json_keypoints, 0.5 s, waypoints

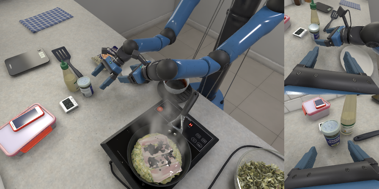R 831 -175 68, 82 -13 -56, -16 -99 0, 94. L 746 -43 158, 20 -80 -56, -97 -24 0, 76. Camera 1065 427 713, -41 -48 -78, -76 65 1
{"right": {"points": [732.4, -159.2, 135.1, 839.9, -119.1, 68.1, 821.5, -231.6, 68.2]}, "left": {"points": [721.6, 52.9, 225.5, 699.5, -55.1, 158.2, 792.4, -31.9, 158.5]}}

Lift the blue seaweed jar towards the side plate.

{"right": {"points": [747.8, -165.8, 130.2, 854.9, -128.1, 63.2, 837.3, -235.7, 63.3]}}
